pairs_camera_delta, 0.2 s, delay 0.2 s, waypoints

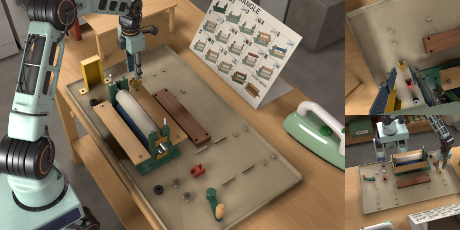R -141 -164 1523, -1 66 75, 53 64 -55, 42. Base. Camera 1112, 0 -66 -75

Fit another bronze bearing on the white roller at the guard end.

position x=+0 y=+16 z=+16 | base forward=+0 left=+0 turn_left=+0.0
